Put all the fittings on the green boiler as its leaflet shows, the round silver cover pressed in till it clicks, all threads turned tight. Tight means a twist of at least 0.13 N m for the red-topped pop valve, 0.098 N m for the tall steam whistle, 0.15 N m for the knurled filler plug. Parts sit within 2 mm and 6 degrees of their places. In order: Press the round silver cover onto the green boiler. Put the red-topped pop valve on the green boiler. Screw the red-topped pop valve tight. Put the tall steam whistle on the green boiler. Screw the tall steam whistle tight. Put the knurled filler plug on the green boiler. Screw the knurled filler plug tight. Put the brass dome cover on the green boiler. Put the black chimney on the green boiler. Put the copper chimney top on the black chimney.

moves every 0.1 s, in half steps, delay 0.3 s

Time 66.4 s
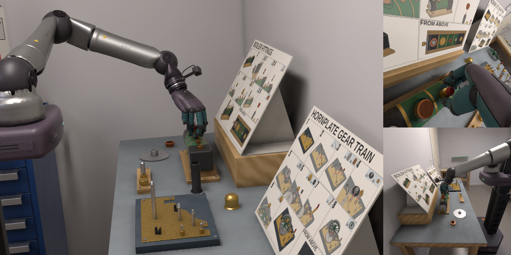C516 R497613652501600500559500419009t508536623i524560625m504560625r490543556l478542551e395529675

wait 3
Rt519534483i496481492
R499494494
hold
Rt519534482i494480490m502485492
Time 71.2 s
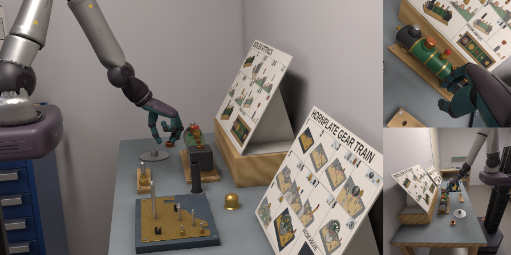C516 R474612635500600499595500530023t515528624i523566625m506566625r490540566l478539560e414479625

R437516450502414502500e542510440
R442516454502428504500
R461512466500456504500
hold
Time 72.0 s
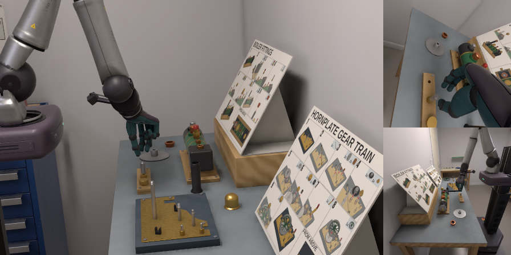C516 R457615624500600500538499592023t515528624i523566625m506566625r490540566l478539560e427479602

hold
hold
R500516498
R500534500
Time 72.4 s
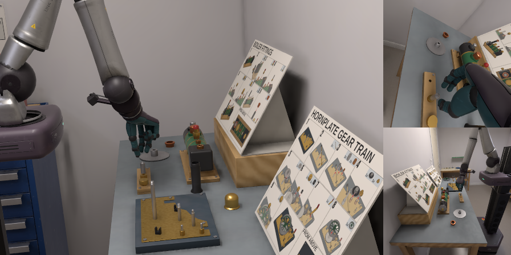C516 R457616623500600500538500592023t515528624i523566625m506566625r490540566l478539560e428479602

R500550500
R500554500
R498548498
R496538498
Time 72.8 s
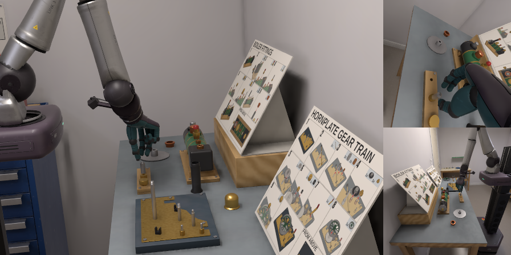C516 R457619623500600500538500592023t515528624i523566625m506566625r490540566l478539560e431481602

R496524498
hold
hold
hold
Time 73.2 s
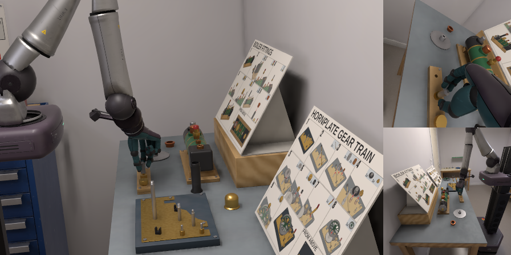C516 R457627623500600500538500592023t515528624i523566625m506566625r490540566l478539560e440488604

hold
Rt500505500i500495500m500496500
hold
Ri500495500m500496500
Rt500504500i500495500m500496500
Rt500504500i500495500m500496500
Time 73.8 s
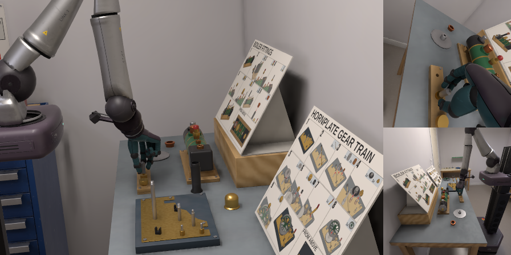C516 R457628623500600500538500592021t515529624i523565625m506565625r490540566l478539560e441490604

Rt500504500i500494500m500495500
Rt500502500i500499500m500495500
Rt500501500i500498499m501500500
Rt500506498i499496498m500499499
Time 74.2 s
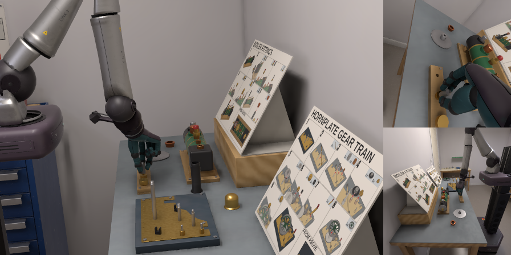C516 R457628623500600500538500592009t515534624i524558626m506560625r490540566l478539560e441490604

Rt501510497i499494498m500497498r500500497l501500497
R500490498500498500500
R500472498500492500500r500500497
R510454503500474500500r500500497l501501497e461468508
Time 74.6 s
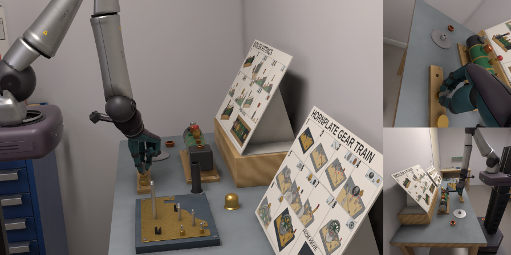C516 R457628623500600500538500592007t515535625i524557626m506558625r490540566l478539560e441490604

R525442510500448500500e460472522
R540440520500420500500t501509497i499494498m500496498r500500497l501501498e471484531
R554442523500396500500t501510497m500495498r500501497l500500498e491502533
R560444522498380500500t502511496i498493497l500500498
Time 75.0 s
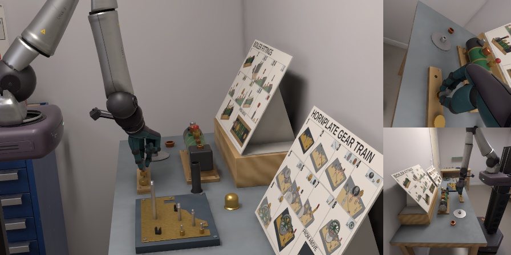C516 R458625623500600500533500594006t515536624i524556626m506558625r490540562l479539556e438487604

R564450522498372502500r500501498l500500498
R564454522498368502500t502511496i498493498m499495497r500501498l500501498
R564458524498368502500
R564460524500368500500r499501499l500501499
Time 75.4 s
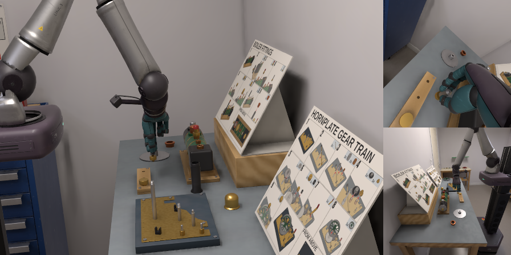C516 R466615628501600501478499598005t515536624i524556625m507558625r490540558l479540553e435486609

R566460526500368500500e525562579
R570462529500368500500e510572609
R575462533498370500500m500496498r500502499l500501500e493584632
R573468535498378500500e484586627
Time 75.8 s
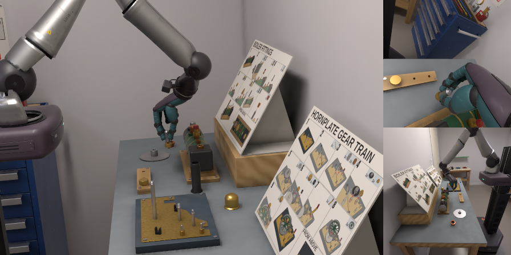C516 R478607631500600500415500553005t515537624i524556626m506557624r490541557l478541551e441494617

R565482530498398502500e484584605
R550496523500424502500e487570575
R529504513500456500500e494546544
hold
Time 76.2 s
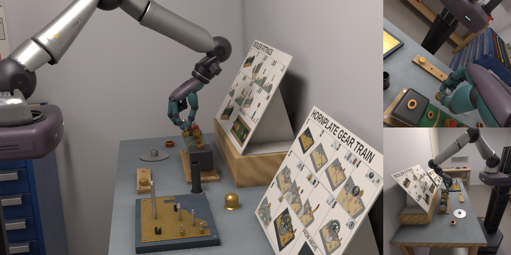C516 R491601637500600500402500479005t515537624i524556626m506557624r490543556l478542551e442506636

hold
hold
R502504496496500500500
R505510494494500499500e505526515
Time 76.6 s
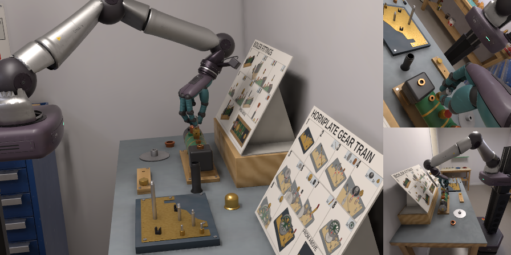C516 R498600640499600500415499448005t515537624i524556626m506557624r490543556l478542551e440515646

R505516494492500501500e504536518
R502520498492500501500e502538520
R500522500e502532516
R498520498e501526514
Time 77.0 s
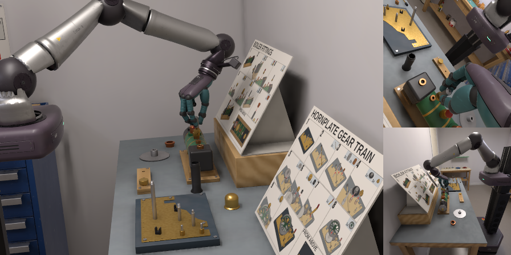C516 R499601639500600498415499447005t515537624i524556626m506557624r490543556l478542551e440516647

R498512496e499518510
Re499510506
R498500498
hold
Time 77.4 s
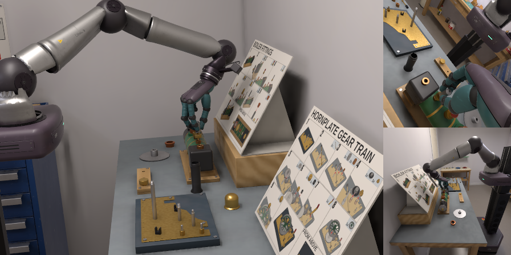C516 R499605639499600494415496447005t515537624i524556626m506557624r490543556l478542551e441522650

hold
R498500496500548498500
R498500496500598498500
R499500494500636500500
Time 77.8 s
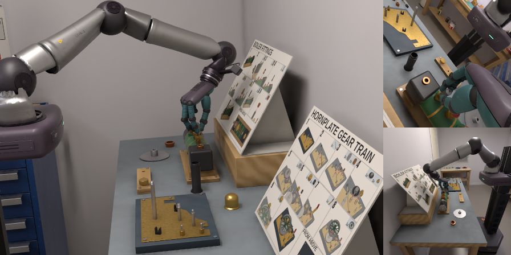C516 R499606639499600494415496447005t515537624i524556626m506557624r490543556l478542551e440523651

R499498494502644502500
R499498494502646500500
R497498494502648500500
R497498494502648500500
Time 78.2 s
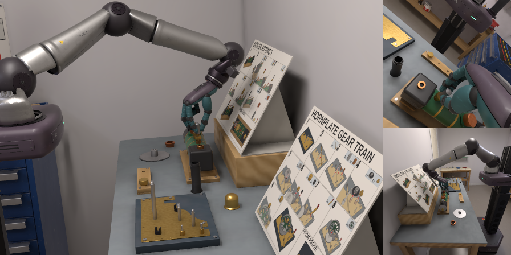C516 R499606639498600495401497489005t515537624i524556626m506557624r490543556l478542551e446524645

R496498496502650500500
R496498496502648500500t504511497i498492497m500496499
R494498495500648500500
R494498497500648498500
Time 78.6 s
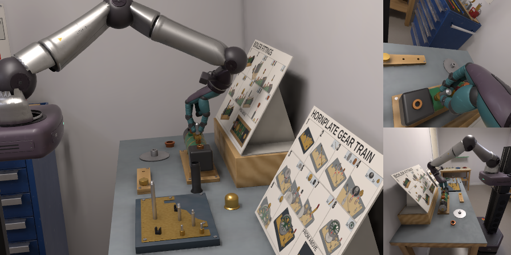C516 R499606639495600499428497569005t514537624i524556626m506557624r490543556l478542551e447516638

R494498497500646498500
R494498497500646498500
R494498497500646500500e392454540
R494498499500646500500
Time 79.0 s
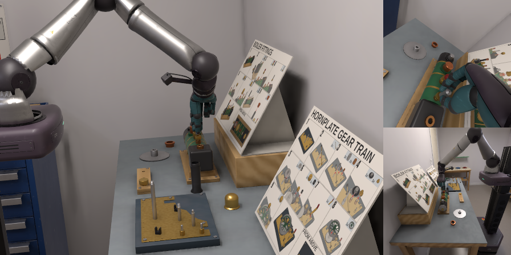C516 R499606639495600504508497600005t515536624i524555626m506557625r490543556l478542551e438504638

R494498499500644500500
R494498499498626498500
R496500500498606498500
R498498500498590498500
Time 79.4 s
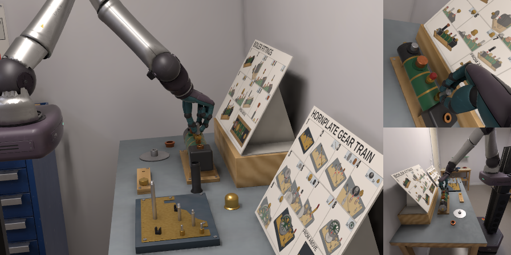C516 R498606639500600506582497557005t515536624i524555626m506557625r490543556l478542551e421495644

R500498500498594498500e530464435
R502496500498610498500
R500498502498628500500
R498498502500640502500
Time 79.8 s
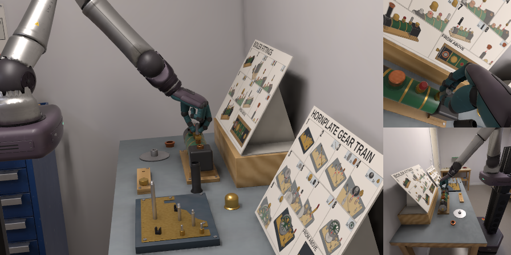C516 R498606639504600505600497492005t515537624i524556626m506557625r490543556l478542551e412488642

R498498502500644502500t504513496m500498500
R500498502502646502500
R500500502500646502500e582584528
R502500500502646502500
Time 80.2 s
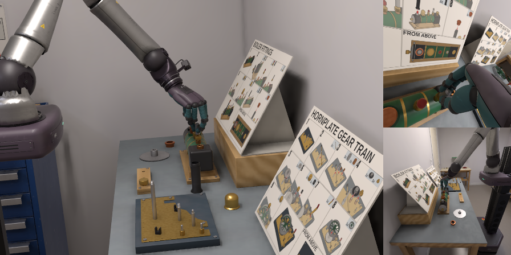C516 R499606639507600501569496428005t515535624i524555625m506556624r490543556l478542551e418489639

R502500500500646502500
R502500498502646502500
R502500498500632502500
R502498496502604502500
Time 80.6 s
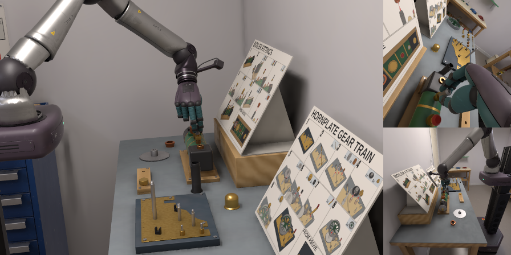C516 R499606639505600496489497401005t516536624i524555626m506556625r490543556l478542551e430502644

R502498496502580500500
R500500496502566500500e527530489
R501500494500562500500e507550527
R500500496500548500500e494554544
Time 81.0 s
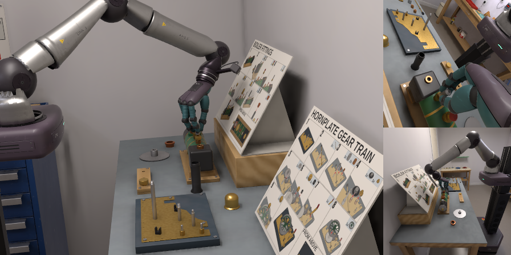C516 R499606639500600494421496439005t516536624i524555626m506556625r490543556l478542551e444514641

hold
hold
hold
hold
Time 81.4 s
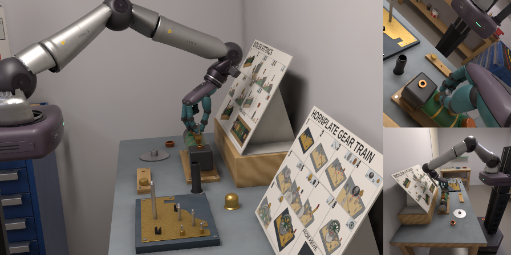C516 R499606639497600494404496472005t515535624i524555625m506556625r490543556l478542551e446521643

R500500498500502500500t503509497i498495498m500498499
R500498498500494498500t501503499i500499499m500499499e497508510
R498496498506454499500t500498500i500501500m500501500e475496526
R496494498512406497500t500496500i500503500m500503500
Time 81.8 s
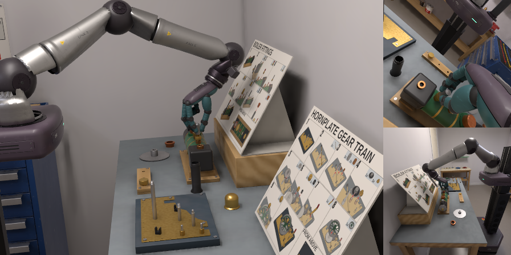C516 R499606639497600495403496476005t516536624i524555626m506556625r490543556l478542551e446522644

R496494498510370499500t500494500i500505500m500505500
R496494500506358499500t500494500i500508499m500508500r500499502l500500503
R496496500500354500500t500496500i499507500m500506500r500498506l501498505
R496496500498354500500t500499500i499503500m500503500r500498504l501498506
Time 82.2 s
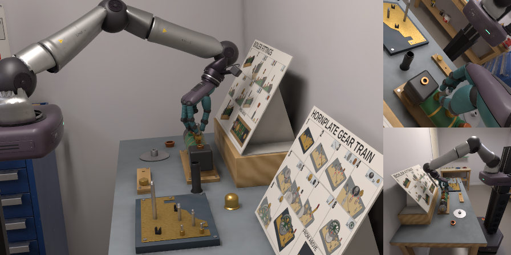C516 R499606639500600499416499446011t516533624i524559626m506559625r490543556l478542551e442521648

R496496500498354500500r500498506l500499503
R496496500498354500500r500499505l500500502
R496498498500354498500l500500502
R494498497500354498500r500500502
